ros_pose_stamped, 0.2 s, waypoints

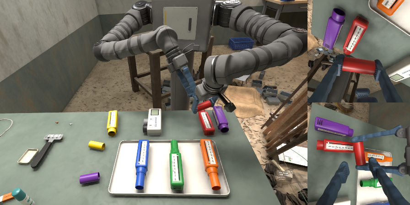R 460 148 195, 25 55 -80, 71 45 54, 45. L 474 196 147, -42 -15 -89, 60 -79 -15, 63. Camera 1073 225 609, -74 -31 -60, -35 94 -6
right_pose: {position: {x: 0.4597, y: 0.1477, z: 0.1953}, orientation: {x: -0.416, y: -0.852, z: -0.317, w: 0.006}}
right_gripper: {position: 0.0455}
left_pose: {position: {x: 0.4740, y: 0.1957, z: 0.1471}, orientation: {x: -0.917, y: -0.326, z: 0.231, w: 0.001}}
left_gripper: {position: 0.0631}

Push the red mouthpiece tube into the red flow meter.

right_pose: {position: {x: 0.4596, y: 0.1477, z: 0.1956}, orientation: {x: -0.416, y: -0.852, z: -0.318, w: 0.006}}
left_pose: {position: {x: 0.4750, y: 0.1867, z: 0.1488}, orientation: {x: -0.908, y: -0.336, z: 0.249, w: -0.003}}
left_gripper: {position: 0.0498}
